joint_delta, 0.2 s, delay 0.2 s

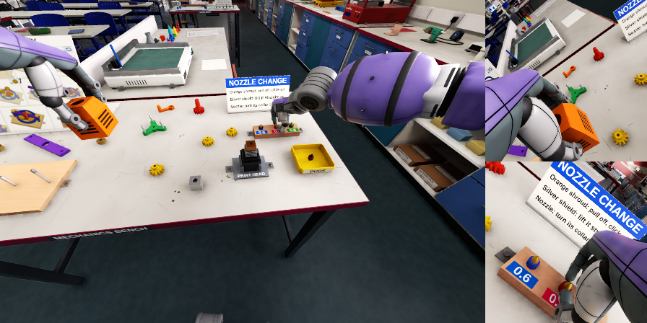R joints 131 26 -112 80 -112 39 -131, 681 -51 21, 8 3 -100, 93 36 9, 6, tips 17 31 106, 18 61 108, 7 43 74, -10 40 66. L joints 140 85 -75 133 80 -93 58, 427 320 207, 0 0 -100, -97 -24 0, 45, tips 15 -19 124, 24 -78 126, 6 -78 125, -10 -44 55. Torso joints 302. Camera 196 9 378, 66 8 -75, 12 -99 0

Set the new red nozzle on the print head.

R496500499500494498504495t500504498i501493497m500500498r500500499 L500500500500500500500485t501481496i499510499m500508498r500500500
